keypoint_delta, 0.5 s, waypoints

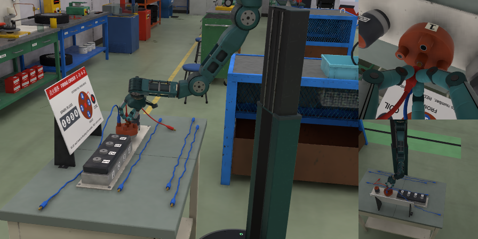R -226 684 1903, -38 86 32, -47 12 -87, 7, tips 0 -16 151, 4 2 147, -13 7 151. Base. Camera 1659, 1 34 94, 100 -3 0

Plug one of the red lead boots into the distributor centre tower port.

R500504500498501496502500504t499522487i489491492m523480481 B500500500
